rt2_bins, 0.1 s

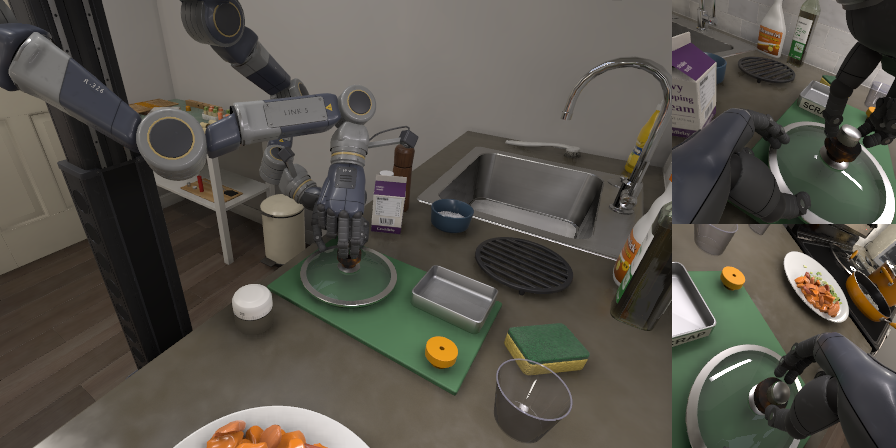R 518 90 88, 0 0 -100, 46 -89 0, 33, tips 15 23 125, 24 70 125, 6 71 126, -9 40 66, -21 39 59. L 463 142 37, 57 -55 -61, -74 -67 -8, 62, tips 19 -10 124, 23 -86 125, 9 -87 125, -10 -41 64, -21 -39 58. Base. Camera 806 -384 461, -48 71 -52, 82 57 2

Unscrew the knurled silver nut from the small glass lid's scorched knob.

0 128 128 128 128 128 128 174 128 131 129 128 127 128 128 126 128 128 128 128 128 128 128 128 128 128 128 128 128 88 128 128 128 128 128 128 128 128 128 128 128 128 128 128 128 128 128 128
